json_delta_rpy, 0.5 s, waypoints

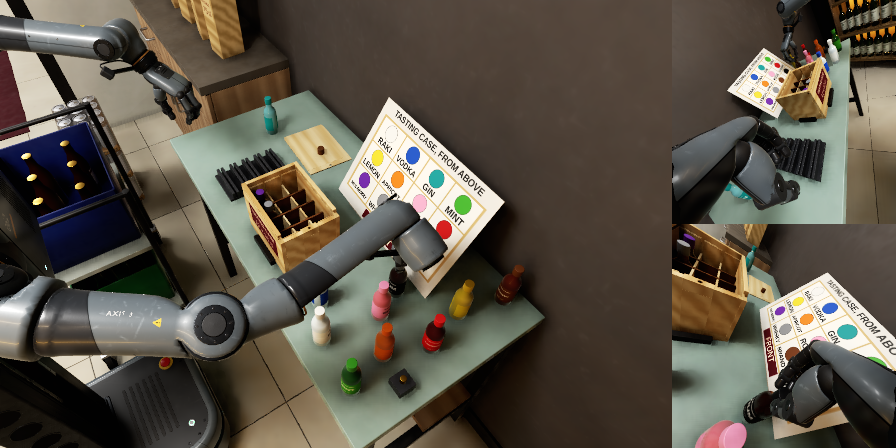R 730 -331 130, 1 0 -100, 64 77 0, 15, tips 17 28 124, 25 59 125, 6 62 124, -13 41 66. L 501 303 224, 0 0 -100, -67 75 0, 34, tips 17 -21 123, 26 -72 124, 6 -72 124, -13 -40 66. Base. Camera 314 -705 911, 35 53 -77, 83 -56 -1

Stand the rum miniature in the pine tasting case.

{"right": {"position": {"x": -0.5, "y": 0.9, "z": 18.7}, "grip": 0.00, "thumb": {"thumb_x": 1.0, "thumb_y": 15.2, "thumb_z": -4.1}, "index": {"index_x": 0.0, "index_y": -5.6, "index_z": -2.3}, "middle": {"middle_x": 0.0, "middle_y": -6.8, "middle_z": -2.4}, "ring": {"ring_x": 0.0, "ring_y": 0.0, "ring_z": -3.9}}, "left": {"position": {"x": 0.0, "y": -0.1, "z": 0.1}, "thumb": {"thumb_x": 0.1, "thumb_y": -0.4, "thumb_z": 0.0}, "index": {"index_x": -0.1, "index_y": -0.1, "index_z": 0.0}, "middle": {"middle_x": 0.0, "middle_y": -0.1, "middle_z": 0.0}, "ring": {"ring_x": -0.2, "ring_y": 0.3, "ring_z": -0.2}}}
